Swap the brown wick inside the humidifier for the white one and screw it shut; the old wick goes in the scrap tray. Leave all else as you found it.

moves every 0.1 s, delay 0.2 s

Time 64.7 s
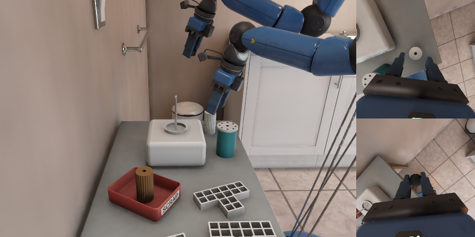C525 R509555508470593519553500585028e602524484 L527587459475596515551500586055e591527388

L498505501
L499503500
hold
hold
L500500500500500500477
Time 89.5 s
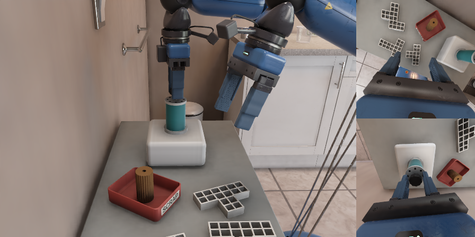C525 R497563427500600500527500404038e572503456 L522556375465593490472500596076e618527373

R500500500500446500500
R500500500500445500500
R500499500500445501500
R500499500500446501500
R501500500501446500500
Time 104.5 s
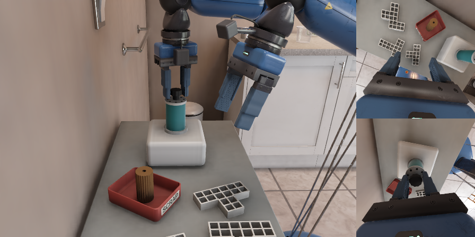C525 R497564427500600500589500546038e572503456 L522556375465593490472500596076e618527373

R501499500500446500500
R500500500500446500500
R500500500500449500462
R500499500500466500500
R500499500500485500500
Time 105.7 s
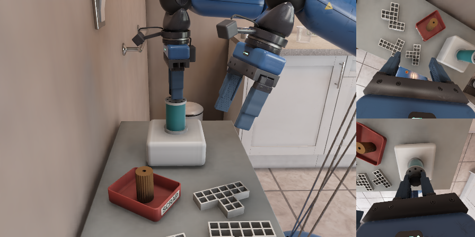C525 R497564427501600500484500599028e572503456 L522556375465593490472500596076e618527373

R500500500500554500500
R500500500500554500500
R500500500500554500500
R500500500500554500500
R500500500500554500500
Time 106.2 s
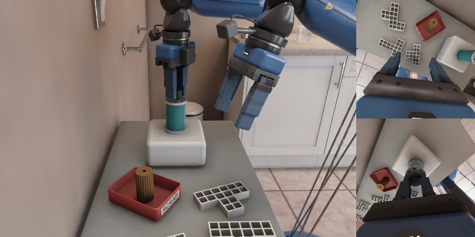C525 R497564427500600499572500569028e572503456 L522556375465593490472500596076e618527373

R500500500500554500500
R500500500500555500500
R500500500500555500500
R500500500500554500500
R500500500500554500500
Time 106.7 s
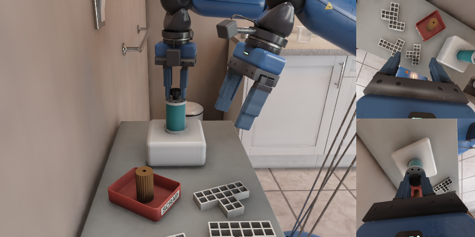C525 R497564427500600500596500472028e572503456 L522556375465593490472500596076e618527373

R500500500500554500500
R500500500499554500500
R500500500499554500500
R500500500499554500500
R500500500499555500500
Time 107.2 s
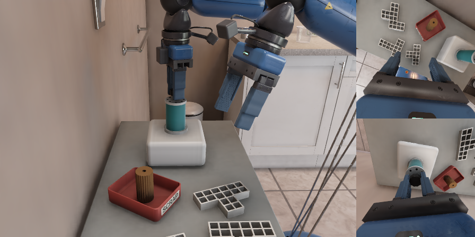C525 R497564427500600500524500403028e572503455 L522556375465593490472500596076e618527373

R500500500499555500500
R500500500499554500500
R500500500499554500500
R500500500499554500500
R500500500499554500500
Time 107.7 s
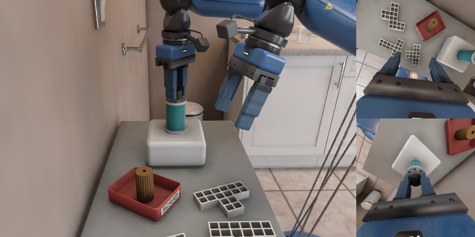C525 R497564427500600500429501430028e572503455 L522556375465593490472500596076e618527373

R500500500500555501500
R500500500500554501500
R500500500500554500500
R500500500500554500500
R500500500500551500510
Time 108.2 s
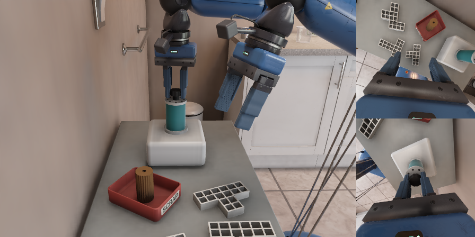C525 R497564427501600500407501536028e572503455 L522556375465593490472500596076e618527373

R500500500500534500500
R500500500500515500500
hold
hold
hold
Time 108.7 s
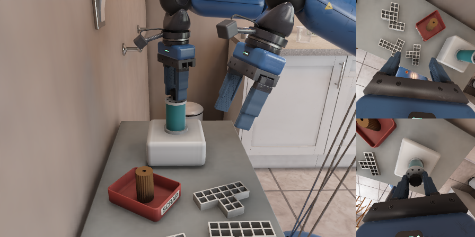C525 R497564427500600500446501584038e572503456 L522556375465593490472500596076e618527373

hold
R500500500500478500500
R500500500500455501500
R500500500500448501500
R501500500500447500500
R500499500500447500500
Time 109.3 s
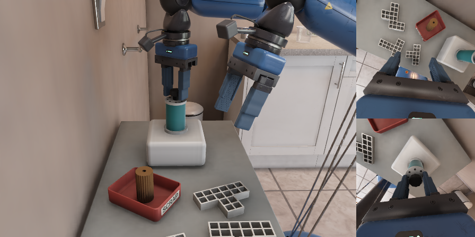C525 R497564427500600500411500545038e572503456 L522556375465593490472500596076e618527373

R500499501500448500500
R500499501500448500500
R500500500500447500500
R500500500500447500500
R501500500500447500500
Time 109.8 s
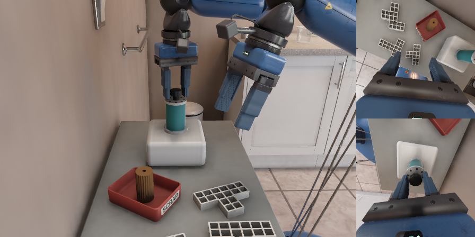C525 R497564427500600499410500457038e572503456 L522556375465593490472500596076e618527373

R501499500500447500500
R500499500500448500500
R500500500500447501500
R500500500500447501500
R500500500501447500500
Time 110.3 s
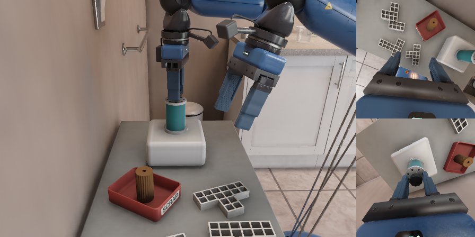C525 R497564427500600499489500401038e572503456 L522556375465593490472500596076e618527373

R500499500501448500500
R500499500500448500500
R500500500500447500500
R501500500500447500500
R501499500500451500462
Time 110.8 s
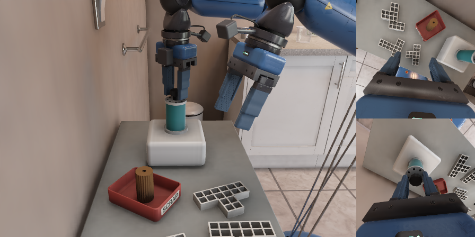C525 R497564427500600500578500438038e572503456 L522556375465593490472500596076e618527373

R500499500500468500500
R500500500500486500500
hold
R500500500500499500500
hold
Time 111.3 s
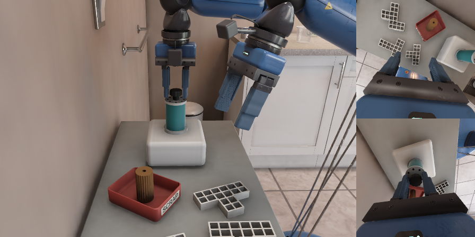C525 R497564427500600500600500494029e572503456 L522556375465593490472500596076e618527373

hold
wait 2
R500500500500521500500
R500500500500542500500
R500500500500548500500
R500500500500548500500
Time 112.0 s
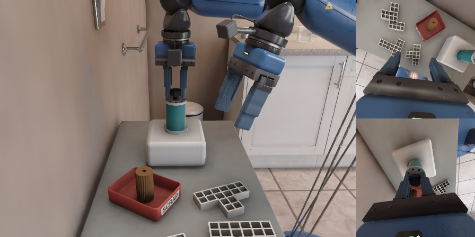C525 R497564427500600500598500482028e572503456 L522556375465593490472500596076e618527373

R500500500500548500500
R500500500500548500500
R500500500500549500500
R500500500500549500500
R500500500500548500500
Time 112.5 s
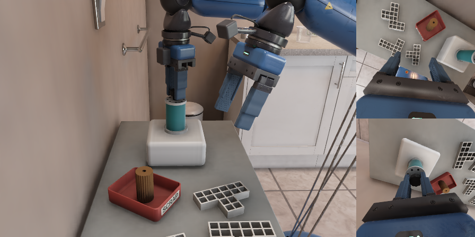C525 R497564427500600500545500411028e572503455 L522556375465593490472500596076e618527373

R500500500500548500500
R500500500500549500500
R500500500500548500500
R500500500500548500500
R500500500500549500500
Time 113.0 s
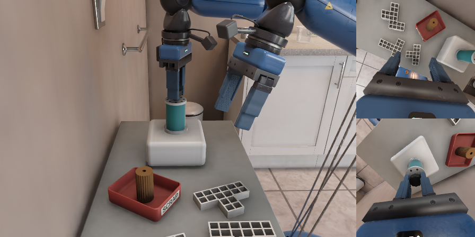C525 R497564427500600500455500411028e572503455 L522556375465593490472500596076e618527373

R500500501500549500500
R500500501500549500500
R500500501500550500500
R500500501500547500500
R500500500500531500500
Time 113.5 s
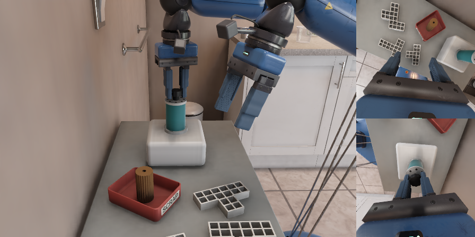C525 R497564427500600500402500482028e572503455 L522556375465593490472500596076e618527373

R500500500500514500500
hold
R500500501500502500500
hold
hold
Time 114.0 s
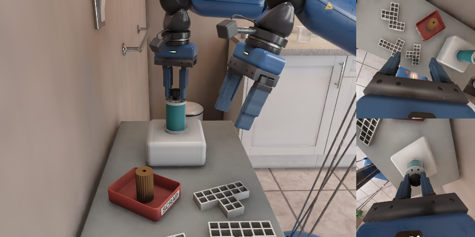C525 R497564427500600500404500529028e572503455 L522556375465593490472500596076e618527373

R500500501500502500512
hold
hold
hold
hold
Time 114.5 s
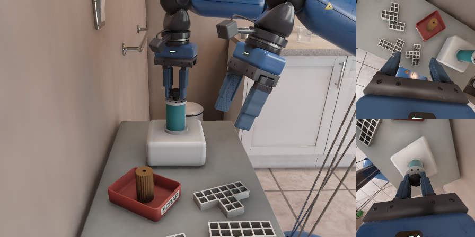C525 R497564427500600500404500529028e572503455 L522556375465593490472500596076e618527373

hold
R500496499
R500489499
R502482502499500502526
R505477507498500504500
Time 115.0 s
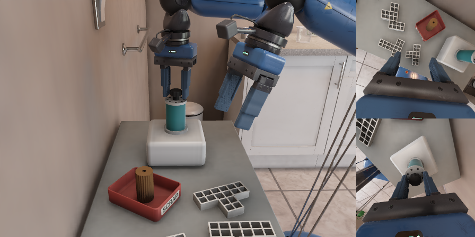C525 R497564427500600500405500530040e572503456 L522556375465593490472500596076e618527373

R510479513497500508500
R514485520495499512500
R517492524494499514500
R516495525494500515500
R514496521495501513500
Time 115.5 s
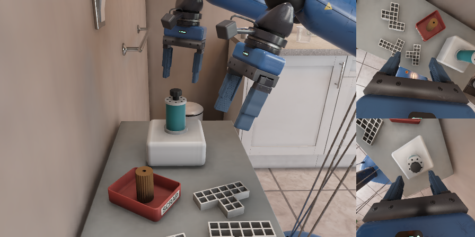C525 R501553432488599495405490530066e582512461 L522556374465593490472500596076e618527373

R509497514497500508500
R504499507499500504500
R501500502 L499500500
R500501500500500500500
hold
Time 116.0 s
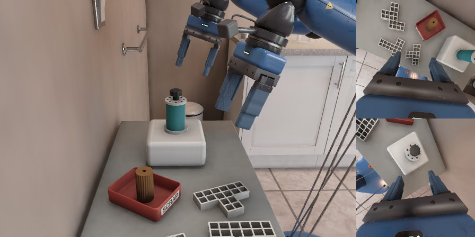C525 R508551442469594488409474532066e599522469 L522556375465593490472500596076e618527373

hold
hold
hold
hold
hold
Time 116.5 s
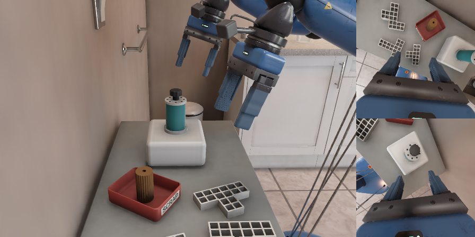C525 R508551442469594488409474532066e599522469 L522556375465593490472500596076e617527373

hold
hold
hold
hold
hold
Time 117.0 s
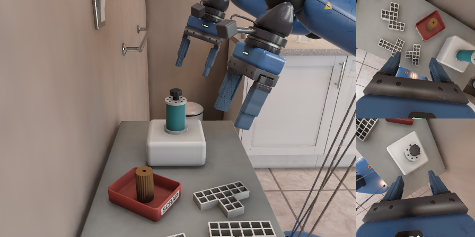C525 R507551442469594488409474532066e599522469 L522556375465593490472500596076e617527373

hold
hold
hold
hold
hold
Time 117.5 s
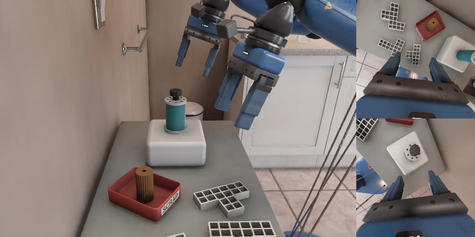C525 R508551442469594488409474532066e599522469 L522556375465593490472500596076e617527373

done
